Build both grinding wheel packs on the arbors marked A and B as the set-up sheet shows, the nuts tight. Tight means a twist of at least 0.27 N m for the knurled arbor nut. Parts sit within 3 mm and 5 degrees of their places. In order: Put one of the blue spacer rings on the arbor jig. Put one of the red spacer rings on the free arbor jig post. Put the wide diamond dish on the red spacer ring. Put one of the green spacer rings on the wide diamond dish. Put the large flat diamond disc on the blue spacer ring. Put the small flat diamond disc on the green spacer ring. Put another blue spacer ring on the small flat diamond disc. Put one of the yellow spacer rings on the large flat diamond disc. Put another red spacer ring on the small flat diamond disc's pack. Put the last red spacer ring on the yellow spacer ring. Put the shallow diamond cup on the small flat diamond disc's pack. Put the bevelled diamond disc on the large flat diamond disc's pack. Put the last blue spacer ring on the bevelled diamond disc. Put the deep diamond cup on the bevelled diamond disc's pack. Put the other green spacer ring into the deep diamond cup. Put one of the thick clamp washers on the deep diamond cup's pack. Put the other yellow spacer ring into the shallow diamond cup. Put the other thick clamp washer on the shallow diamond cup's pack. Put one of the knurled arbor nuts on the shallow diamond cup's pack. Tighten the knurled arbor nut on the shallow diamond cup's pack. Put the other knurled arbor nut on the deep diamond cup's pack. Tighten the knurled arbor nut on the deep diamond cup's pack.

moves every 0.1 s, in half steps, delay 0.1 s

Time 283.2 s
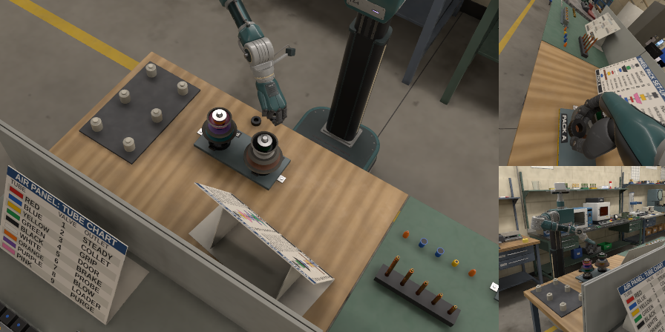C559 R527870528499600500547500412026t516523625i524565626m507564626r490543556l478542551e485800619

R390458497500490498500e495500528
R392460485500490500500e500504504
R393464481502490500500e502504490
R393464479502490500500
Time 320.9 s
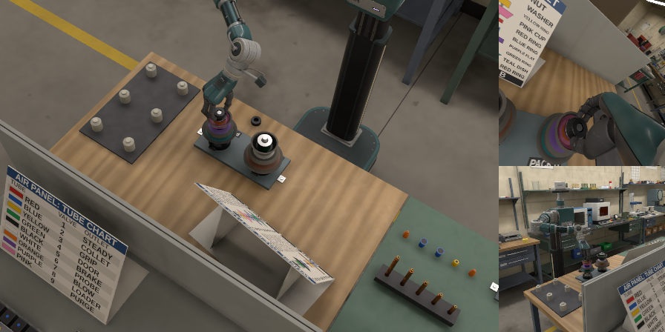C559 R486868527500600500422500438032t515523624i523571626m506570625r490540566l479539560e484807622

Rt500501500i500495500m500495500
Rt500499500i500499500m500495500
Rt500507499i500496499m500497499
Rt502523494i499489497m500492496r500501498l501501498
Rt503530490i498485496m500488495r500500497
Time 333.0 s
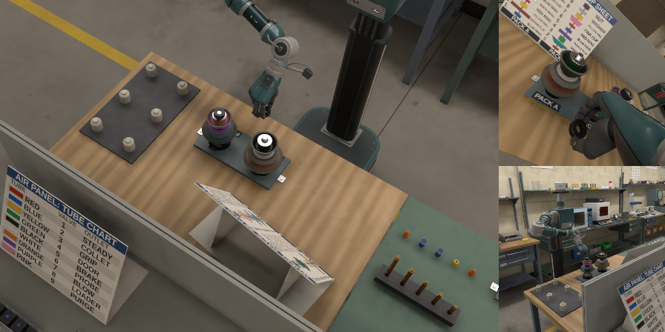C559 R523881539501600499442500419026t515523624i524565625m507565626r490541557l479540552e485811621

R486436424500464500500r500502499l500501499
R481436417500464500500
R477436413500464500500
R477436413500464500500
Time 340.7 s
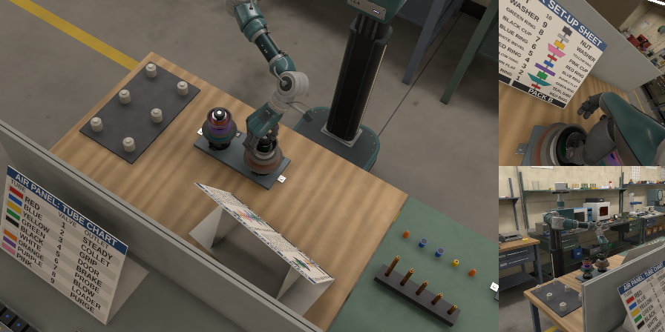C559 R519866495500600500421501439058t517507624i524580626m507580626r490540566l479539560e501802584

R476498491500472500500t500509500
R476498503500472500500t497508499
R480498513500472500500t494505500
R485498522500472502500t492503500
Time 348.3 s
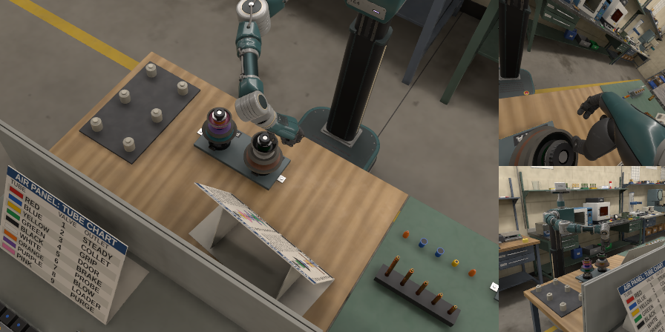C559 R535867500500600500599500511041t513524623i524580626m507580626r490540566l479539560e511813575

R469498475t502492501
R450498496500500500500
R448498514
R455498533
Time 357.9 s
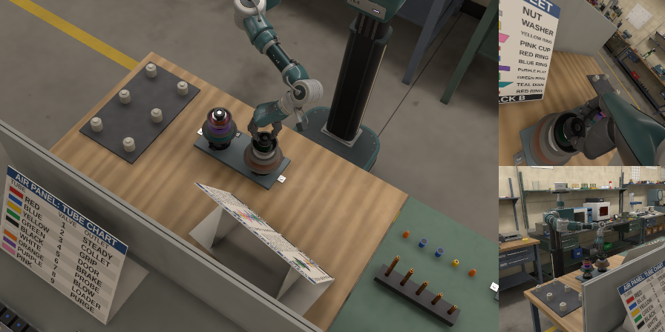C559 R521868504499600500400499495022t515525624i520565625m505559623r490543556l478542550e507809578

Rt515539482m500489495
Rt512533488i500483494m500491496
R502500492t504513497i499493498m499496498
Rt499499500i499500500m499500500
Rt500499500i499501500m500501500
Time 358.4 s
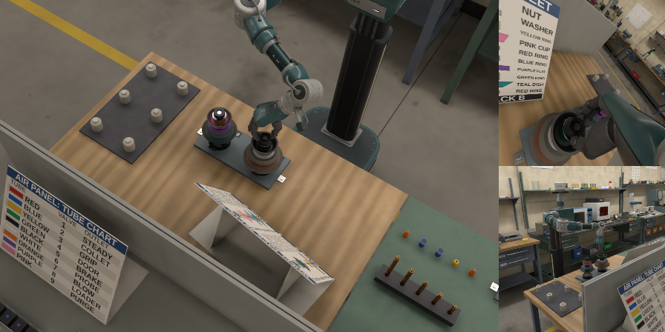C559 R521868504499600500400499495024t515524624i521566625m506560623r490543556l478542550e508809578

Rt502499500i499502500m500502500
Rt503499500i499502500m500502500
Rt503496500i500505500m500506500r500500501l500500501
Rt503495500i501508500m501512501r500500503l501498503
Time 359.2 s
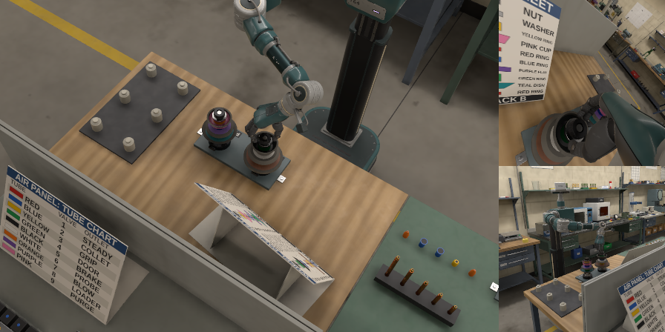C559 R521868503499600500400499496043t516517624i522574625m506576625r490541562l479539555e508809577

R508496496502498498500m500499500r500500502l500501503
R508496494502468498500r500500502l501500502
R504498496500432498500
R500500502500406500500r500499501l500500501e444486562
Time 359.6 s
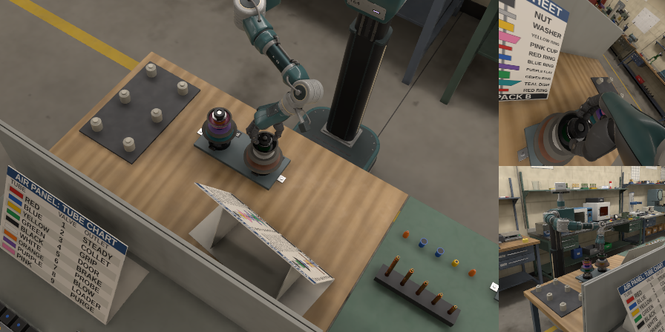C559 R522867502500600500402500482041t515519624i524574625m506575625r490541565l479539559e507809578

R500498504500400500500r500499501
R502498502500398502500e450484568
R504500500500398500500
R504498498500398500500
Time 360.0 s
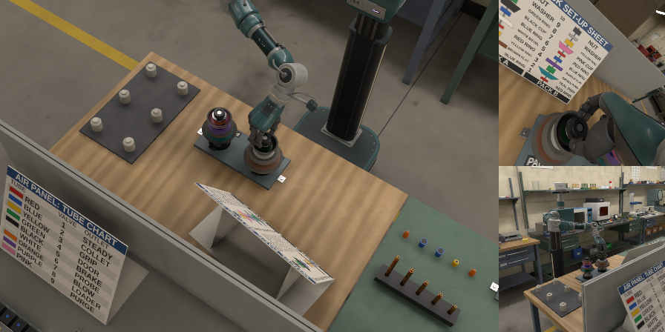C559 R521868503500600501434500425041t515519624i524574625m506575625r490540566l478539560e497806591

R502498500500400500500e470490555
R502500502500408500500
R502500502500416500500e487484526
R504498500500432500500
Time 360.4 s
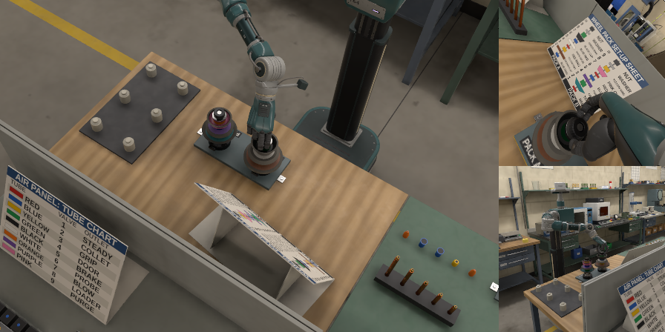C559 R522868503500600501494501400041t515519624i524574625m506575625r490540566l478539560e491803601

R502496498498460500500
hold
hold
hold
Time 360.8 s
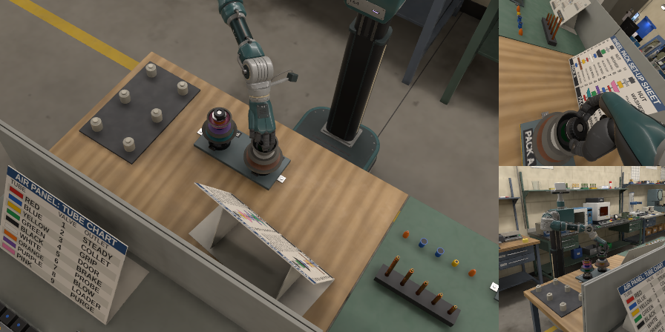C559 R521867503500600500519500402041t515519624i524574625m506575625r490540566l478539560e490803603

Rt500505500i500496500m500496500
R502498500i500495500
Rt500505500i500495500m500496500
Rt500505500i500495500m500496500
Rt500499500i500495500m500496500
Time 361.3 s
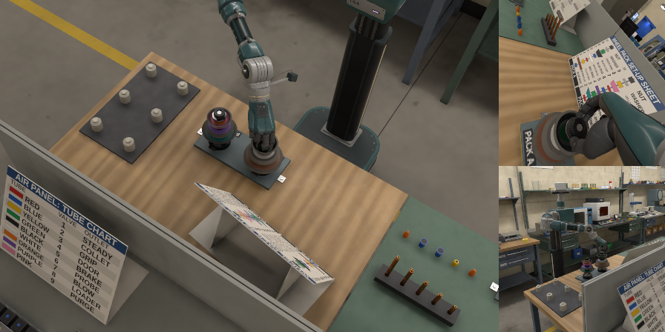C559 R521867503500600500518500402032t515523625i524569625m506570625r490540566l478539560e490803603

R504498500500502500500t500499500i500495500m500496501
R504498500500516500500i500501500m500496501
R504498502500530500500i500501500m500495500
R504498502500538500500t500509498i499495499m500497498
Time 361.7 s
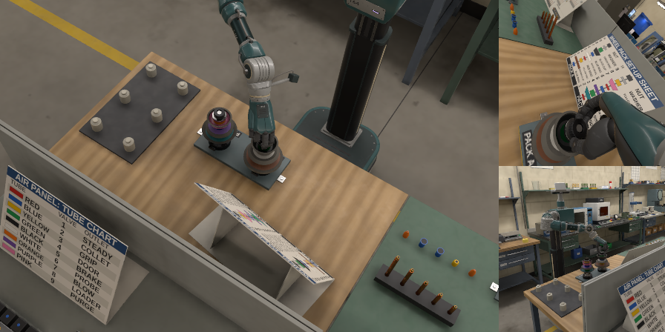C559 R521867502500600500512500401030t515521625i524567626m506566626r490540566l478539560e490802603

R504500502500540500500t502523494i498487497m499490495r500500498l501500498e504490490
R502500502500540500500t503534488i498482494m499484492r500500497
R502498502500540500500t504528491i498485495m499487494l501500497
R500498500498540500500t506530490i498484495m499485494r500500497
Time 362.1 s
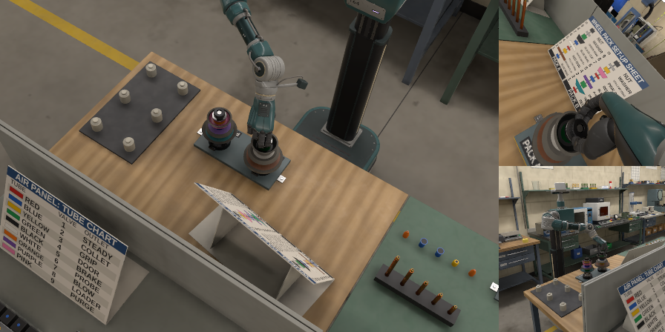C559 R522867503500600500485500401025t512525624i524565625m506565625r490540563l479539558e491801601

R500498500498540502500t509534487i497483494m499483493r500500497l501500497
R500498502500540502500t511537484i496482493m500482491
R500498502500542500500t513537484r500500497l500500498
R500498502500542500500t515537485m499481491l500500498
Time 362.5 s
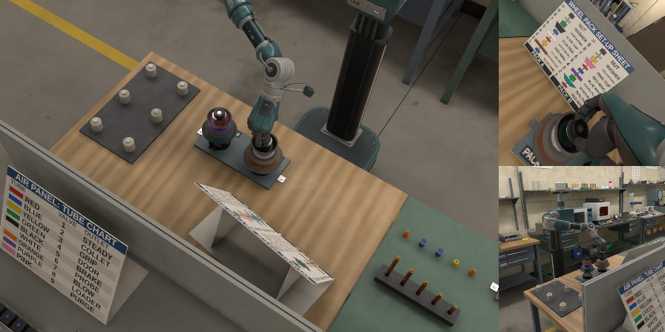C559 R522867503500600500460500409023t507526623i525564625m507566625r490540560l479539555e492802598

R502498502500540500500t517537485i496482493r500501497l500500498
R500498502502532500500
R504498502502522500500t519537484i496481492m499483492l500501499e511498482
R504498502500516502500
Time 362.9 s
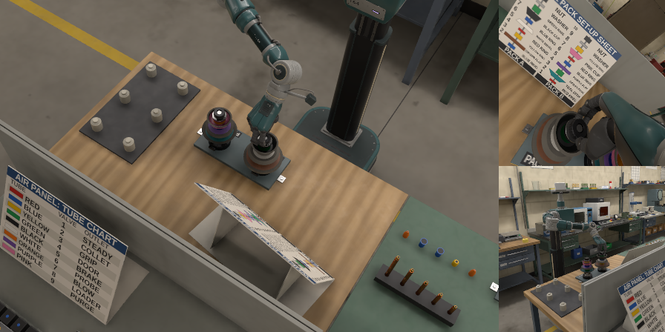C559 R521867503501600500439500421022t506527623i524564625m506564624r491541557l479539553e494803594

R504498502500516502500t521537484i496480492r499501499l500501499
R504498502500516500500
R504498502502516500500t523537484l500501499
R504498502500516500500i496479492m499484493r500501499
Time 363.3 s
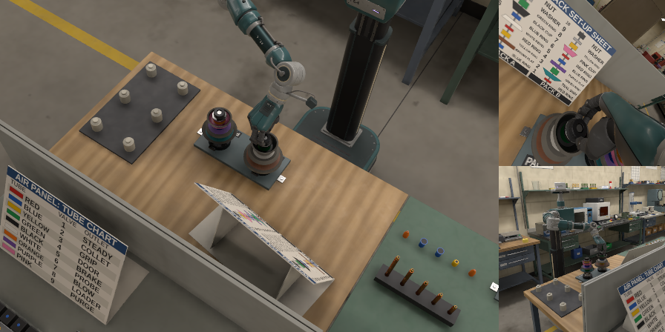C559 R521868503500600500432500426022t506527623i524564625m506564624r490542557l478540552e495803592

R504498502500516500500
R504498502500500500500
hold
hold
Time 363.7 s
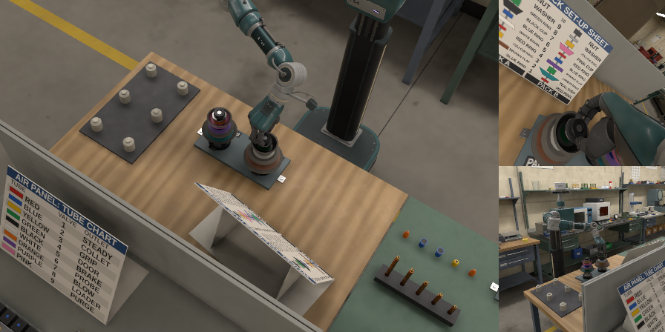C559 R521867503500600500431500428022t507527623i524565625m505564624r490542556l478541551e496803591

Rt522537483i496477491r500501500l500501500
hold
Rt518535486i496479492m500486494
Rt510516496i497491497m500494498
Rt500499500i499500500m500501500r500499500l500499500
Rt500499500i500501500
Rt501498500i500502500m500501500
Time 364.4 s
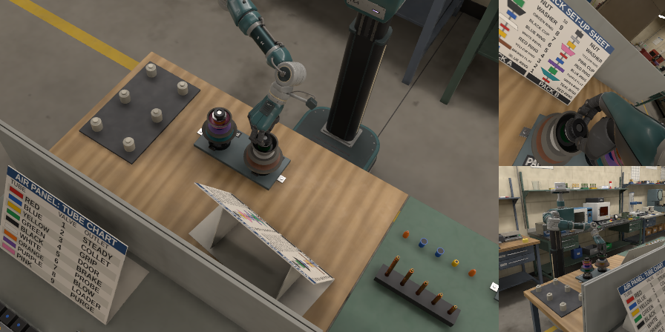C559 R521867503500600500431500428023t506527623i525566625m505565625r490543556l478542551e496803592

Rt502498500i500502500m500501500
Rt502496500i499503500m500503500
Rt505492501i499508500m500510500r500499504l501498502
R502500500t506494501i499506500m501510500l501498505
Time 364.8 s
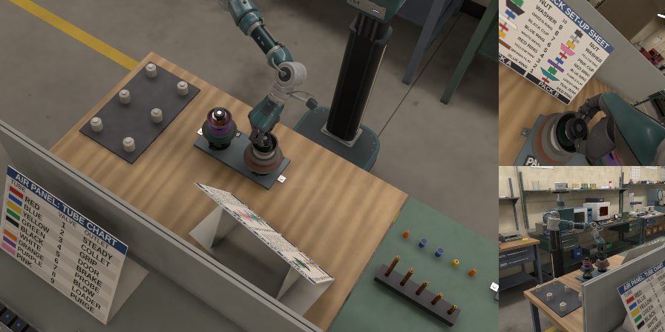C559 R521867503500600500430500428030t507523623i525569626m505567625r490542556l478541551e496803592

Rt506497501m501505500r500499507l501498505
Rt504501500
R504498500r500499504
R506498500t501501500r500500502l501500502
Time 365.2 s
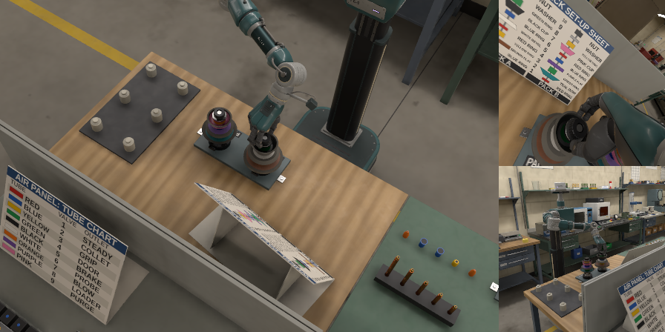C559 R521867503500600500430500428042t514518624i524575626m506575625r490541563l479539556e496803591

R506498500500482502500r500500502
R504498502502458502500
R502498502502442500500l500500501
R502498502500438500500l500500501e479492537
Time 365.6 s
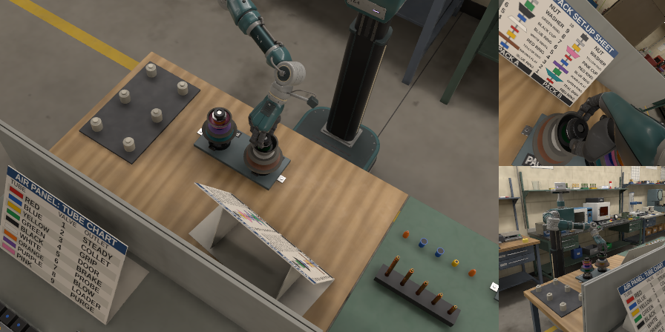C559 R522867503499600500440500420041t515519624i524575626m506575625r490540565l479539558e495803594

R502498500498454500500
R502498500
R504498500500494500500
hold
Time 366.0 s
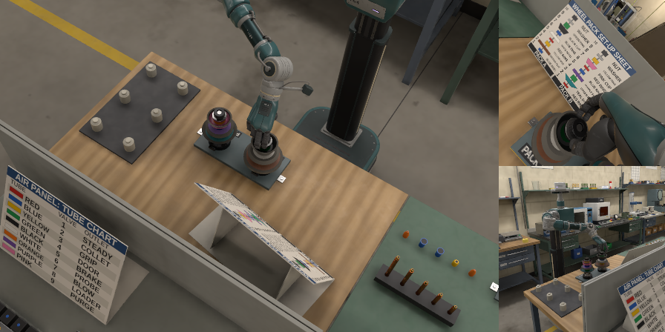C559 R521867503500600500467500406041t515519624i524575626m506575625r490540566l479539559e492802599

hold
Rt500503500i500495499m500497500
R502500500t500504500i500494499m500496500
R502500500t500504500i500495500m500496500
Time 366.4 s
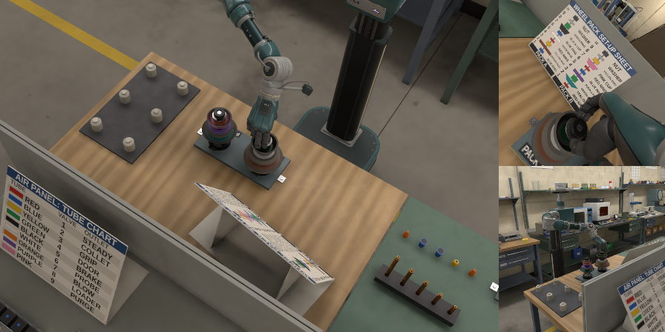C559 R521867503500600500468500405037t515520624i524572625m506573625r490540566l479539559e492802599

Rt500504500i500497500m500496500
Rt500504500i500497500m500496500
Rt500499500i500496500m500496500
Ri500501500m500496500
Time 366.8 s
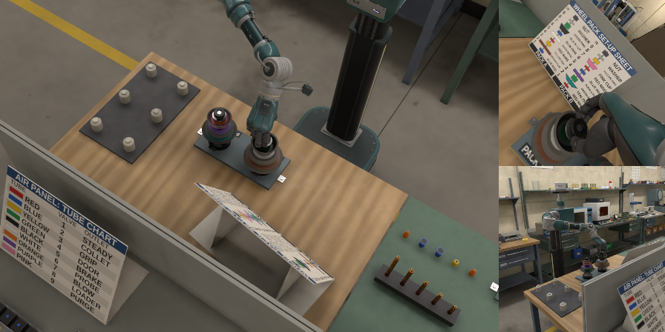C559 R521867503500600500467500405030t515523624i524568625m506568625r490540566l479539559e492802599

Rm500496500
Rt501502500i500499500m501500500
Rt502516497i499491499m500494498r500500499l500501499
Rt502523494i499488497m500491496r500500497l501500497
Rt501518495i499491497
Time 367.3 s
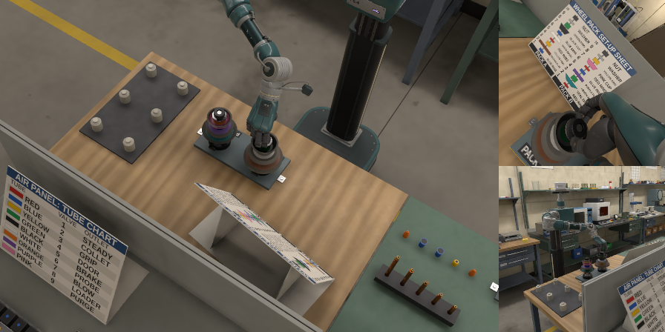C559 R521867503500600500467500405028t515524624i524567625m506566625r490540566l479539559e492802599

Rt502521494i498489497m499490496r500500497l501500497
Rt503525492i498487496m499489495r500500497
Rt503526492m499488495l500500498
Rt503527491i498485495m500487495r500500497l500500498
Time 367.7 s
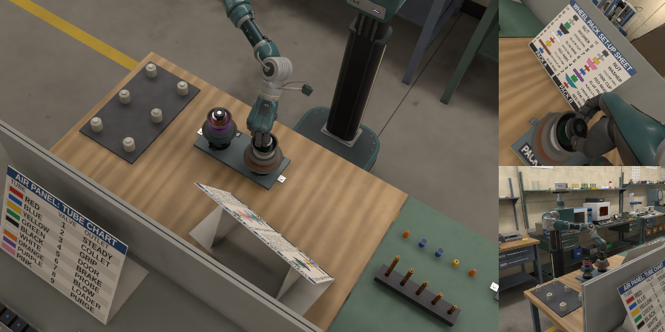C559 R521867503500600500467500405026t515525624i524567625m506566625r490540562l479539555e492802599

R504498500500506500500l500501498
R504498500500518500500i498485496r500501497l500501498
R504498500500532500500
R504498500500538500500t504528491l500501499
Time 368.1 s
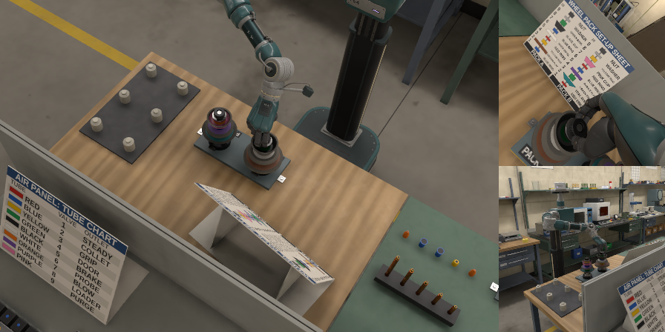C559 R521867503500600500460500408025t513525624i524566625m507566625r491541558l479540552e492802598

R502498502500540500500t507532489i497484495m499484494r499501498l500501499
R502500502500540500500t510536486i497483494m499482492
R502500502500542502500t512538484i496482493m498480491r499501499l500501499e517502473
R502498502500542500500t514537484r500502499
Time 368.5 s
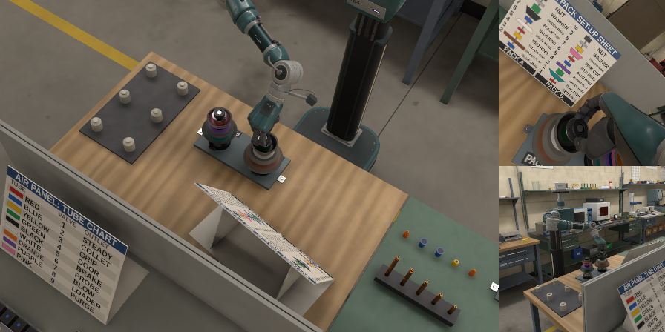C559 R522867503500600500437500422024t508526623i525564625m507566625r490542556l478541551e495804594

R502498502500542500500t516537485
R502498504500540500500t518536485
R502498504500538502500e521502471
R502498504502530500500t519537484
